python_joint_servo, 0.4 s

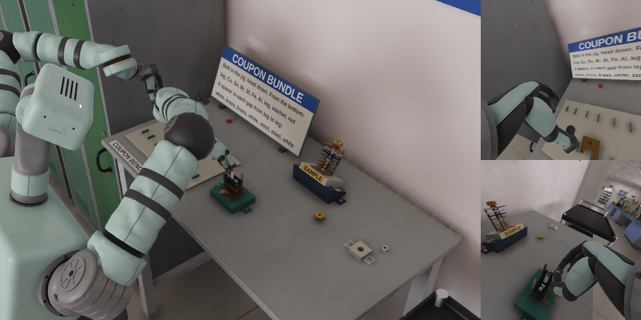R joints 143 20 -110 80 -119 121 -47, 565 3 111, 42 0 -91, 0 -100 0, 4, tips 15 27 91, 15 49 92, 5 36 56. L joints 143 94 -114 120 -133 87 -91, 566 314 155, 29 -24 -93, -64 -77 0, 35, tips 13 -6 94, 13 -72 94, 5 -37 62. Torso joints 120. Base. Camera -45 -854 937, 48 63 -61, 80 -60 0
right.servo_j([2.490, 0.357, -1.916, 1.401, -2.072, 2.105, -0.816])
right.gripper.move(0.004)
right.move_thumb(0.015, 0.027, 0.091)
right.move_index(0.015, 0.049, 0.092)
right.move_middle(0.005, 0.036, 0.056)
left.servo_j([2.498, 1.633, -1.982, 2.102, -2.330, 1.524, -1.584])
left.gripper.move(0.035)
left.move_thumb(0.013, -0.006, 0.094)
left.move_index(0.013, -0.072, 0.094)
left.move_middle(0.005, -0.037, 0.062)
torso.move(0.120)
base.move(0.000, 0.000, 0.000)

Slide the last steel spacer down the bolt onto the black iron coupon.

right.servo_j([2.463, 0.324, -1.949, 1.310, -2.056, 2.099, -0.909])
right.gripper.move(0.000)
right.move_thumb(0.015, 0.031, 0.089)
right.move_index(0.015, 0.046, 0.090)
right.move_middle(0.005, 0.037, 0.056)
left.servo_j([2.499, 1.633, -1.982, 2.103, -2.330, 1.525, -1.584])
left.move_thumb(0.014, -0.007, 0.094)
